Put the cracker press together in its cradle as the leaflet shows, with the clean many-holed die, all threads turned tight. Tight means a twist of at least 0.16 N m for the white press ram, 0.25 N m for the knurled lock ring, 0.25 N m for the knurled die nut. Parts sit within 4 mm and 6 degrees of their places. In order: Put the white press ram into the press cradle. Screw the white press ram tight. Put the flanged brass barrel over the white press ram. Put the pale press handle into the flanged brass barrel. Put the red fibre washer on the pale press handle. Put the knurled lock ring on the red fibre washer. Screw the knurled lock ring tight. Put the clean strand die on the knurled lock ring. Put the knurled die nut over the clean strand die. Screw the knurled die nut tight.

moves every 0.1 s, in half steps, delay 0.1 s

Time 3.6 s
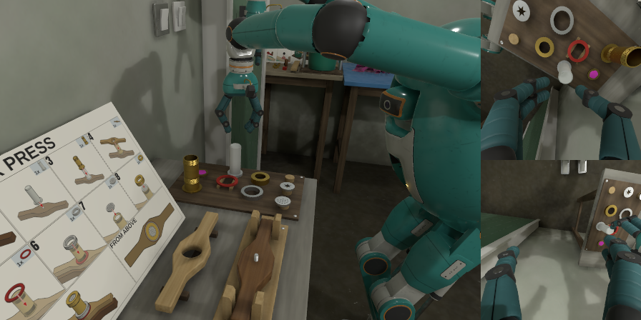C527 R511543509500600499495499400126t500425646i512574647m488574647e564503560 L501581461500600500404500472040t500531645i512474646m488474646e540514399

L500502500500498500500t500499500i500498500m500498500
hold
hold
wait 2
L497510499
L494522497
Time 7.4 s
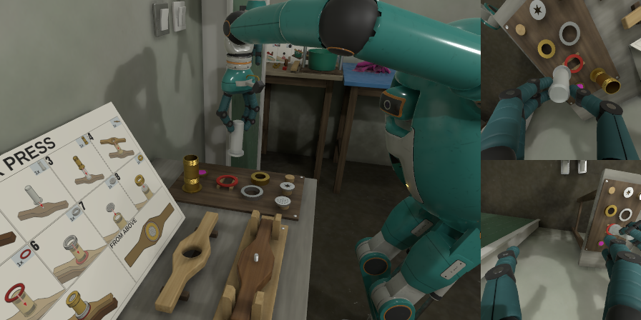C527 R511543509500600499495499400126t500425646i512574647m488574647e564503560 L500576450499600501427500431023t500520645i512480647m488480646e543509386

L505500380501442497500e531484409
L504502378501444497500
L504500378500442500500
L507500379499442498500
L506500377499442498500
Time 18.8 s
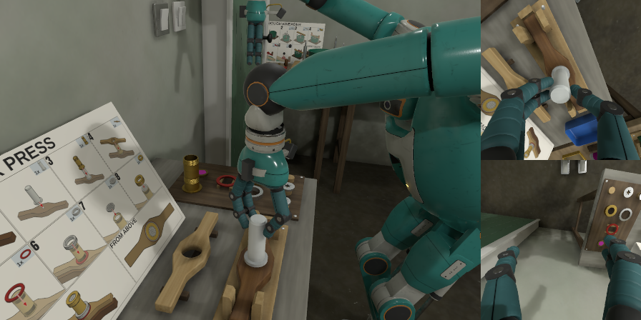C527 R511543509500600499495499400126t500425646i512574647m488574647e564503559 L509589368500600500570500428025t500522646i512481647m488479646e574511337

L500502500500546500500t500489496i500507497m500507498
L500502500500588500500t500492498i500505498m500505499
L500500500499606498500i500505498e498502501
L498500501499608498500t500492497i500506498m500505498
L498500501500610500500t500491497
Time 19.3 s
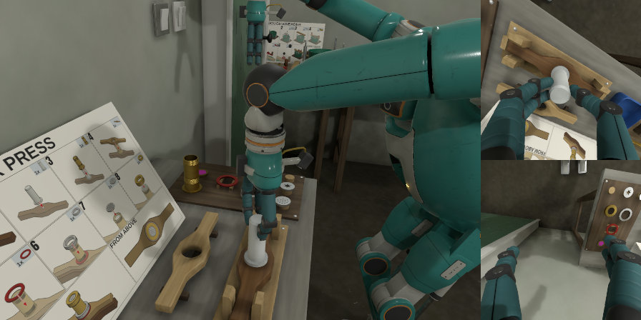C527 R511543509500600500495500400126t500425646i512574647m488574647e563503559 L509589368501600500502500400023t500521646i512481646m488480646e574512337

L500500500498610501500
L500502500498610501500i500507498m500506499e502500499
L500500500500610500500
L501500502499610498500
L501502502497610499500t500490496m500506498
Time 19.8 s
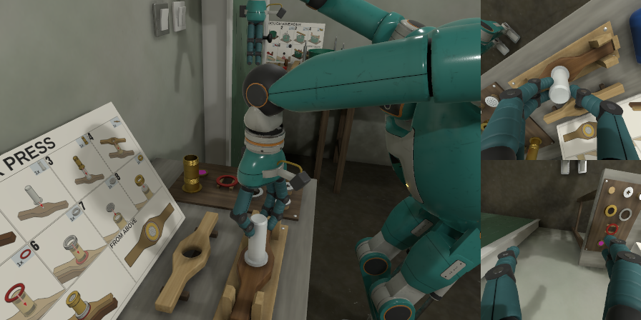C527 R511543509500600500495500400126t500425646i512574647m488574647e564503560 L509589368500600500415500447023t500520645i512481646m488480646e574513337

L501500502498610501500i500507498
L500500500500610500500m500506498e502502499
L500502500500610500500
L500502500498610501500
L502500499498610501500
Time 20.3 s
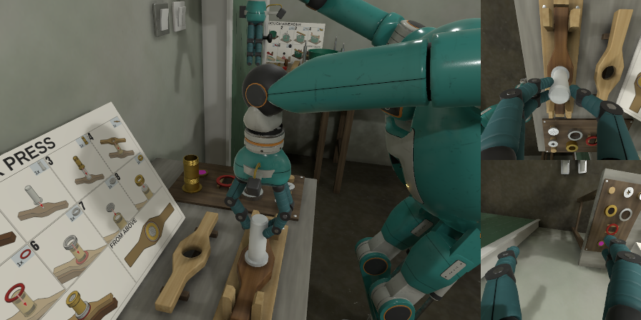C527 R511543509500600499495499400126t500425646i512574647m488574647e564503560 L509589369500600500412500547022t500520645i512481646m488480646e574514336

L502500499499608498500e499498503
L500502500499610498500
L500502500498610501500
L502502499498610501500
L501500497500610500500
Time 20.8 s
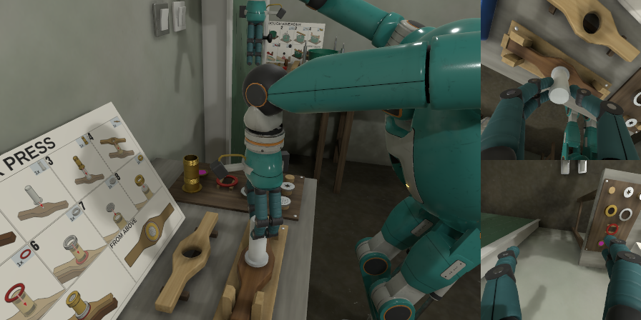C527 R511543509500600499495499400126t500425646i512574647m488574647e564503560 L509589369500600500495500600022t500520645i512481646m488480646e574515336

L499500498500610500500e501502502
L500500500500610500500
L500500500498610501500
L501500497498610501500
L501500497500610500500e499500498
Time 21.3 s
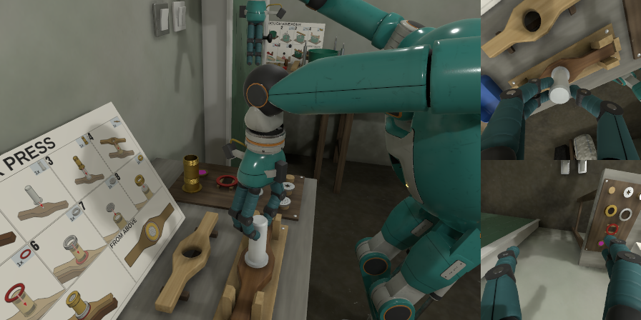C527 R511543509500600499495499400126t500425646i512574647m488574647e563503559 L509589369500600500583500555022t500520645i512481646m488480646e575516335

L499500498499610498500
L499502498497610499500
L500502500498604501500t500492498i500506499m500505499
L499498498500566500500t500497499i500502499m500502499
Lt500501500i500499500m500499500
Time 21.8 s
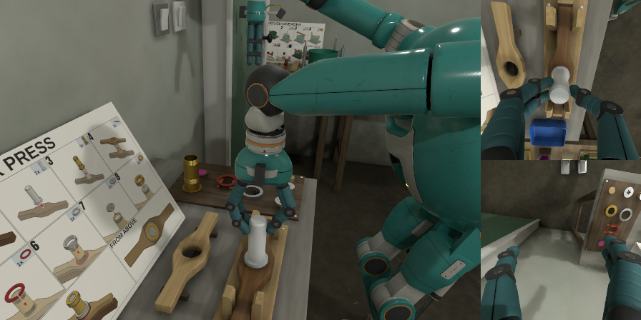C527 R511543509500600500495500400126t500425646i512574647m488574647e564503559 L510589368500600500595500469023t500521645i512481647m488480646e575517335

L500500500500492500500t500502500i500498500m500498500
L500500500500472500500t500503500i500497500m500497500e498492501
L500500500500438500500t500503500i500497500m500496500
L498500501500408500500i500497500m500498500
L501500502503394501500t500502500i500497500
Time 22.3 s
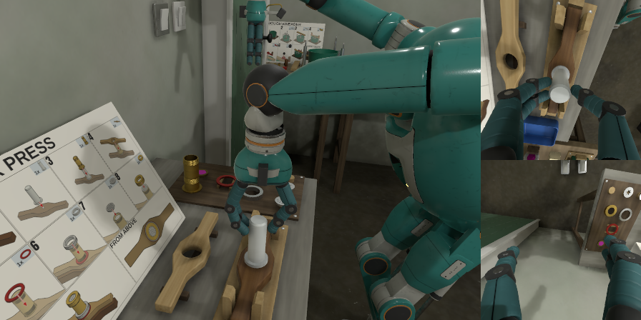C527 R511543509500600500495500400126t500425646i512574647m488574647e564503559 L509589368500600500599500511031t500525645i512477647m488476646e574516335

L500500500503392501500m500499500
L500500500500394500500t500501500e499492503
L498500501500392500500t500501500i500499500
L498500501500392500500
L503504501502392499500
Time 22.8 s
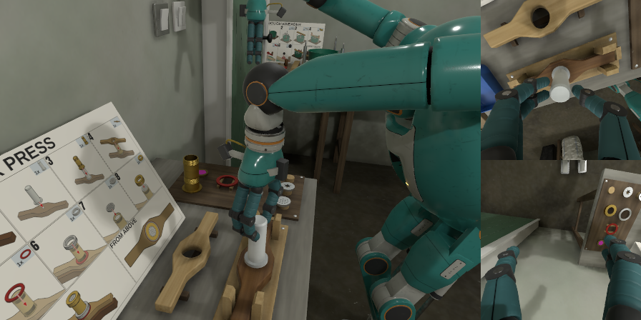C527 R511543509500600500495500400126t500425646i512574647m488574647e564502559 L509589368500600500542500591034t500526645i512475647m488475646e574515336

L500498500501394502500e500492500
L500500500501392502500
L500500500502392499500
L500500500502392499500
Re498500501 L500500500500392500500e499492503
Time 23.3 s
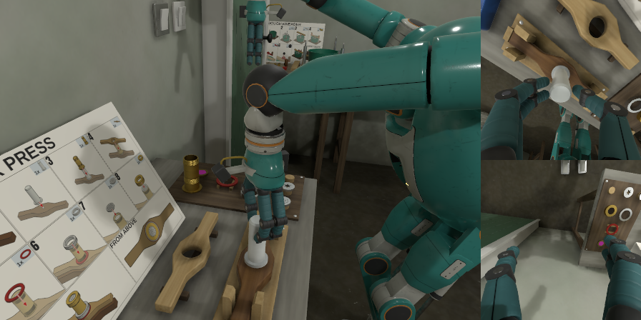C527 R511543509500600500495500400126t500425646i512574647m488574647e564502559 L509589368500600500445500584034t500526645i512475647m488475646e574515336

L500500500500392500500
L500498500501392502500
L499498498501394502500
L499500498502394499500
Re498500501 L500502500502392499500e498492504
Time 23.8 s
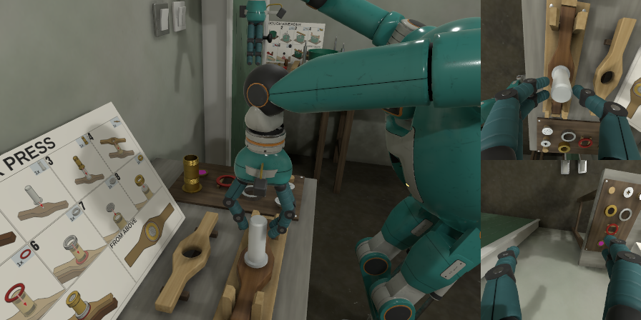C527 R511543509500600500495499400126t500425646i512574647m488574647e564502559 L509589368500600500400500497034t500526645i512475647m488475646e574514336

L500500500500392500500
L500498500500392500500
L500500500502394499500
L500502500502394499500
L500502500500392500500e500492504
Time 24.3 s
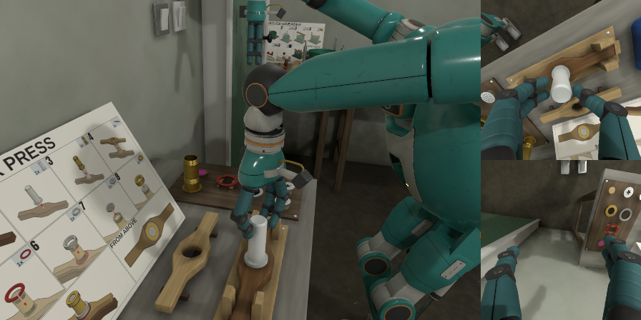C527 R511543509500600500495500400126t500425646i512574647m488574647e564502559 L509589368500600500449500414034t500526645i512475647m488475646e574513337

L502500499500390500500
L501498502501392502500
L500500500501392502500t500496500i500504500m500503500
L500500500502394499500t500495500i500505500m500504500e498490505
L500500500502400499500t500495500i500505500
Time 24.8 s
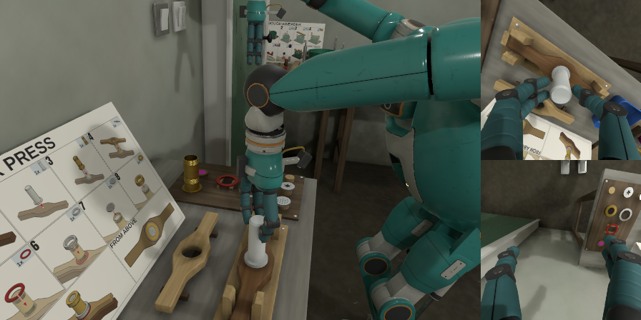C527 R511543508500600500495500400126t500425646i512574647m488574647e564502559 L509589368500600500547500412029t500524645i512477647m488477646e574511337

L500498500500436500500t500495500i500505500m500504500
Lt500501500i500505500m500504500
Lt500501500i500501500
Lt500496499i500502499m500501500
L500502500500508500500t500490497i500504498m500502499
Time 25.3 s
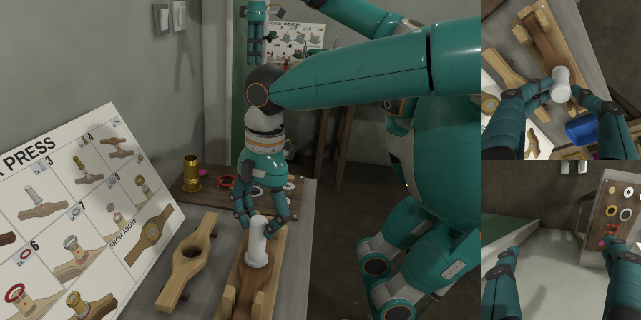C527 R511543509500600500495499400126t500425646i512574647m488574647e564502559 L509589368500600500570500428025t500523646i512480647m488480646e574510338

L500502500500546500500t500487496i500508497m500505498
L500502500500586500500t500488496i500509497m500507498
L500500500500606500500
L500500500498610501500
L500500500498610501500e498502501
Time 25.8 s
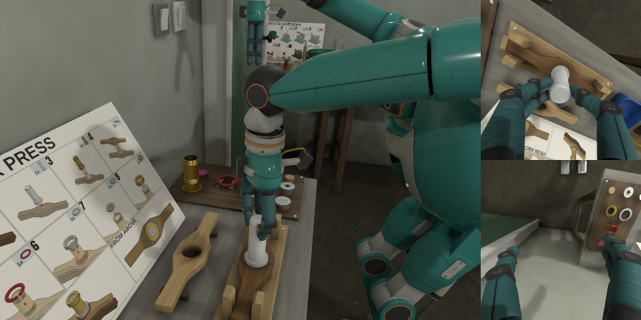C527 R511543509500600500495500400126t500425646i512574647m488574647e564502559 L509589368500600500502500400023t500520645i512481646m488480646e574512337

L500500500497610499500
L500500500499612498500
L500502500500610500500
L500502500498608501500e498502501
L500500500498610501500
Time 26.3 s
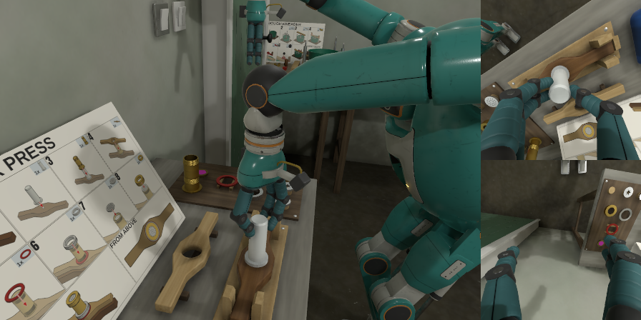C527 R511543509500600500495499400126t500425646i512574647m488574647e564503559 L509589368500600500415500447022t500520645i512481646m488480646e574513337

L500502500499610498500
L500502500499610498500
L500502500498612501500e500500500
L502502499498610501500
L502502499500608500500
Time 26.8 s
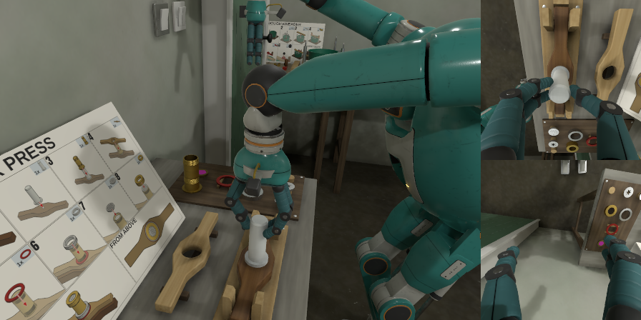C527 R511543509500600499495499400126t500425646i512574647m488574647e564502559 L509589368500600500411500546022t500520645i512481646m488480646e574514336

L500502500500610500500
L500502500498612501500
L502502499498610501500e501502502
L501500497499610498500
L501500497499610498500
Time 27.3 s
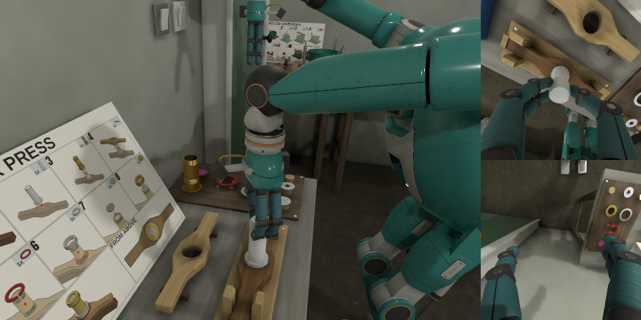C527 R511543509500600499495499400126t500425646i512574647m488574647e564502559 L509589369500600500495500600022t500520645i512481646m488480646e574515336

L500502500500610500500
L500502500500610500500e501500497
L502500499498608501500
L500500500498610501500
L499500498500610500500
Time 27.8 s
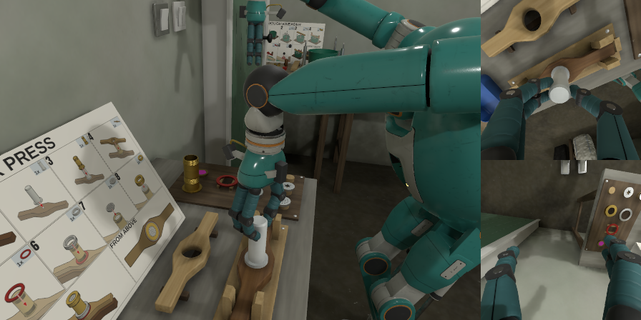C527 R511543509500600500495500400126t500425646i512574647m488574647e564502559 L510589368500600500584500555022t500520645i512481646m488480646e574516335

L499500498500608500500e499502498
L500500500500610500500
L500500500500604500500t500492497i500507498m500505498
L500500500500564500500t500497499i500502499m500502499
L500498500t500501500i500499500m500499500
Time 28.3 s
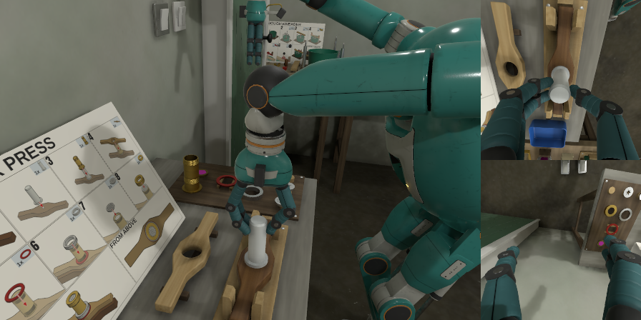C527 R511543508500600500495499400126t500425646i512574647m488574647e564502559 L510589368500600500595500470023t500520645i512480646m488480646e575517335

L498500501500492500500t500502500i500498500m500498500
L498500501500472500500t500503500i500497500m500497500
L500500500500440500500t500504500i500496500m500496500e497492502
L500500500500410500500m500497500
L501500502500394500500
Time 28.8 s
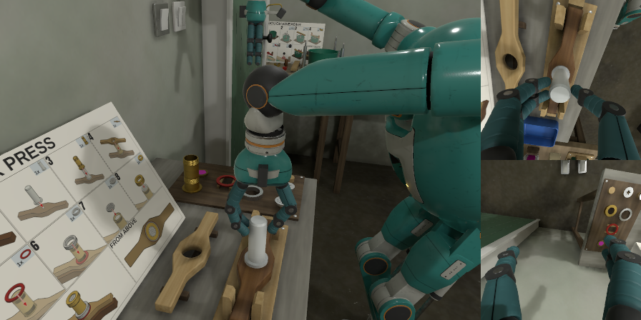C527 R511543509500600500495500400126t500425646i512574647m488574647e564502559 L509589368500600500599500511032t500525645i512476647m488476646e574516335

L500502500500392500500t500501500
L500500500501394502500t500501500i500499500e498494501
L500500500503392501500
L500498500503392501500
L500502500502392499500m500499500
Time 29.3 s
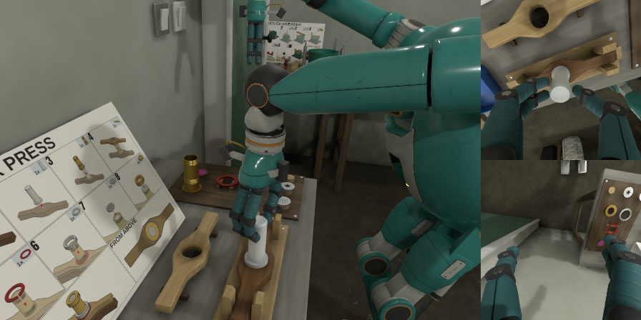C527 R511543509500600500495500400126t500425646i512574647m488574647e564502559 L509589368500600500543500590034t500526646i512475647m488475646e575516335

Re498500501 L498500501500392500500e498492504
L500500500500392500500
L500500500500392500500
L500500500502392499500
Re498500501 L500500500502392499500e499494503
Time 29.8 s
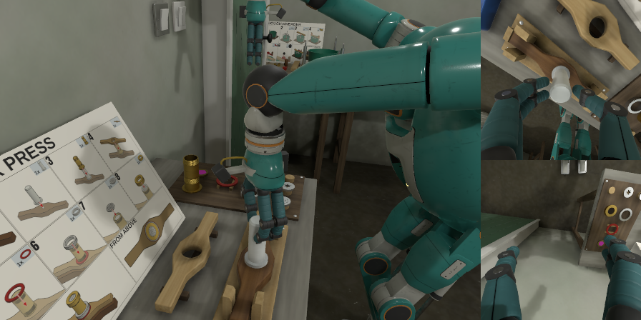C527 R511543509500600500495500400126t500425646i512574647m488574647e564502559 L509589369500600500445500584035t500527646i512475647m488474646e574515336

L500500500500392500500
L500500500501392502500
L500500500501394502500
L499500498500392500500e500494504
L499500498502392499500
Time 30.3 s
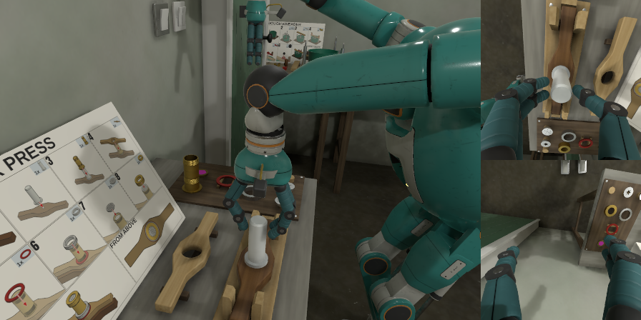C527 R511543508500600500495499400126t500425646i512574647m488574647e564503559 L509589368500600500400500498035t500527646i512475647m488474646e574513336

L500500500502392499500
L500498500500392500500
L500500500500392500500e501494502
L500500500500394500500
L500500500503392501500
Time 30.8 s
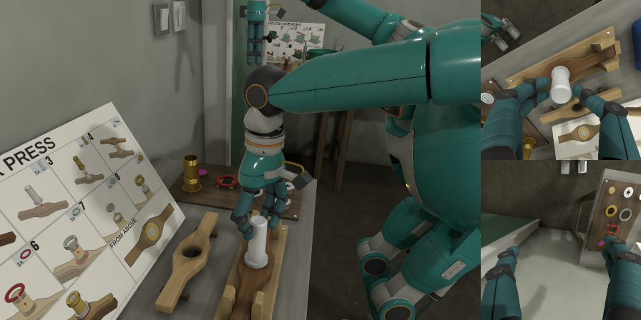C527 R511543509500600499495499400126t500425646i512574647m488574647e564502559 L509589368500600500450500413035t500527646i512475647m488474646e574512337

L502502499502392499500e502490503
L502500499500392500500
L498498501500392500500t500496500i500504500m500503500
L500500500500392500500t500495500i500505500m500504500
L500500500501398502500t500495500i500505500m500504500
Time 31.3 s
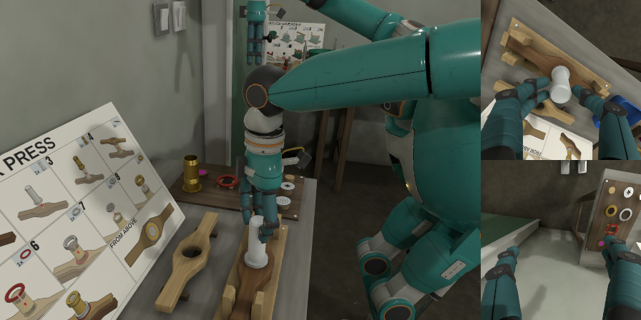C527 R511543509500600500495500400126t500425646i512574647m488574647e564503559 L509589368500600500547499412030t500524646i512477647m488476646e574511337

L501500502501438502500t500495500i500505500m500504500
L500500500500478500500t500499500i500505500m500504500
L500500500t500501500i500501500m500504501
Lt500498499m500499500
L500500500500508500500t500493498i500504499m500502499
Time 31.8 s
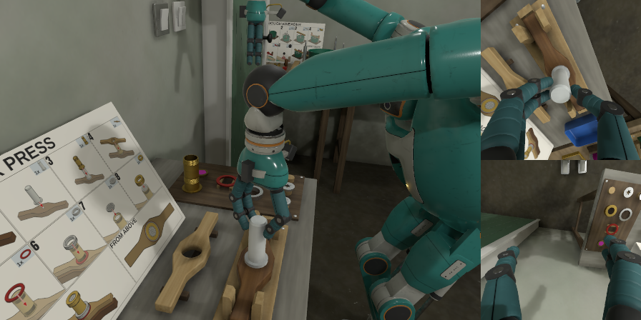C527 R511543509500600499495499400126t500425646i512574647m488574647e564503559 L509589368500600500570500429026t500523646i512480647m488480647e574511337

L500502500500546500500t500489497i500507498m500504498
L500502500500588500500t500491497m500505498e502500499
L500500500500606500500
L500500500499610498500
L499500498497610499500m500505499
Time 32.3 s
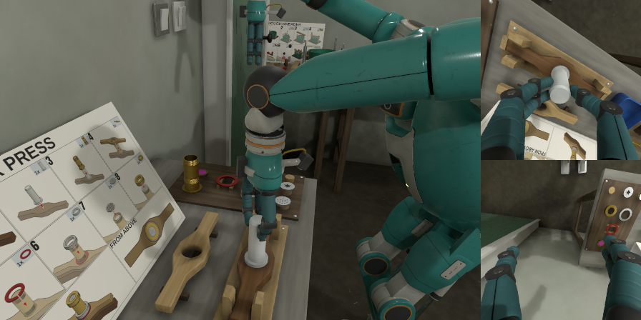C527 R511543509500600500495500400126t500425646i512574647m488574647e564503559 L509589368500600500502500400023t500520645i512481647m488480646e574512337

L498500501500610500500e500502500
L500500500500610500500
L500500500498610501500
L500500500498610501500
L500500500499610498500e498502501
